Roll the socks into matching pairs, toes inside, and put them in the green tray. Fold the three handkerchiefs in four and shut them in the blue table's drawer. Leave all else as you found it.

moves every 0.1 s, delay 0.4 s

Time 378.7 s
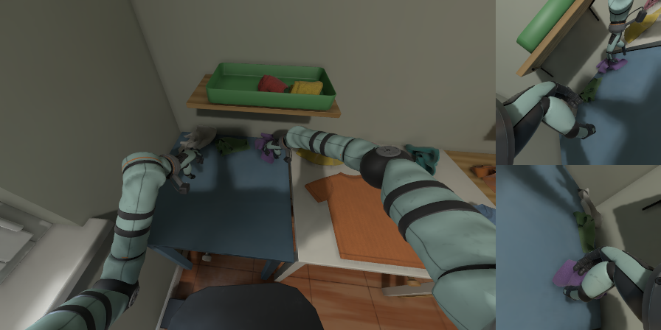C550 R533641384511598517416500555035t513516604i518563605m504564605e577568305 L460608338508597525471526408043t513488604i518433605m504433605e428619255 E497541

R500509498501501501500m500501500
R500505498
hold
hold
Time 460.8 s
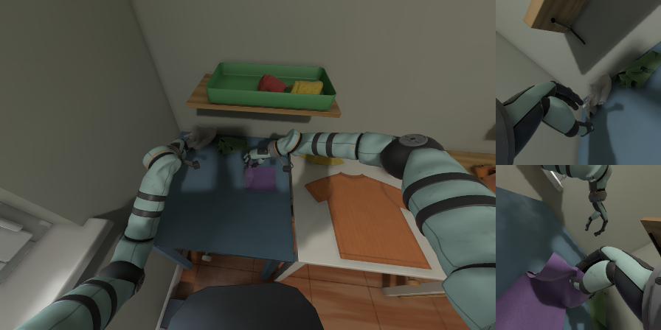C550 R508628358470595511405469509001t513535603i517549604m504548604e585560305 L443615362494593537517537409035t513484605i518437605m503437605e430616261 E497541

R513503498499499504500
R512505498499499504500
R513508498498500503500
R513509498498500503500
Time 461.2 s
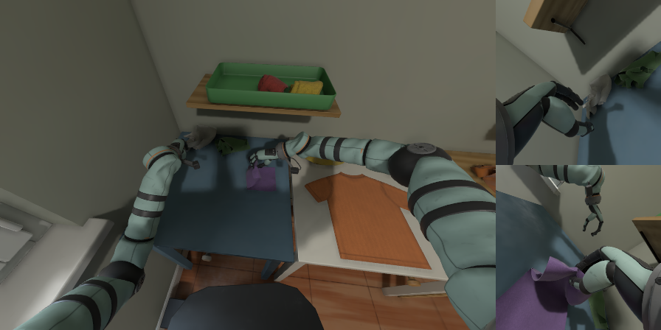C550 R514629358464593509407464510001t513535603i517549604m504548604e590563302 L443615362494593537517537409035t513484605i518437605m503437605e430616261 E497541

R513510498499500503500
R512510498500500503500
R510509498500500503500
R508508498499500503500
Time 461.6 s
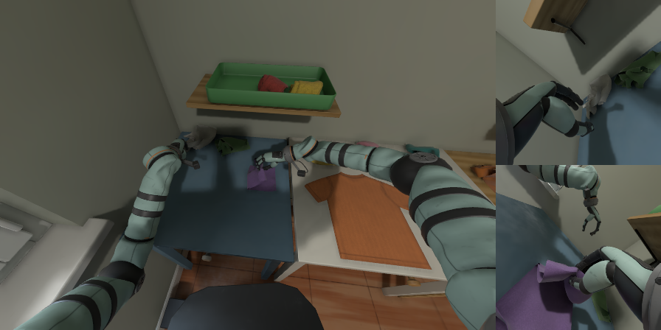C550 R519632358460591507409460510001t513535603i517549604m504548604e592567301 L443615362494593537517537409035t513484605i518437605m503437605e430616261 E497541

R506506499
R504503499
R502501498
hold
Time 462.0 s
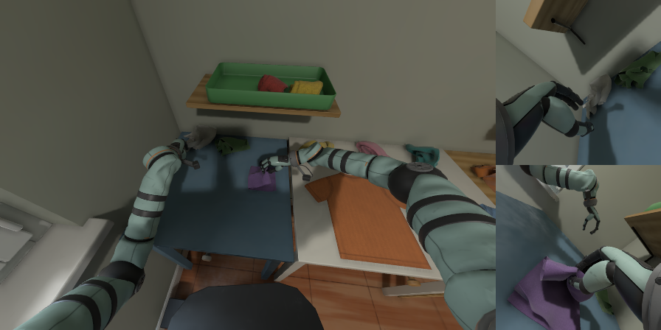C550 R524637357455589505411455510001t513535603i517549604m504548604e592573298 L443615362494593537517537409035t513484605i518437605m503437605e430616261 E497541

R500498499
hold
hold
hold
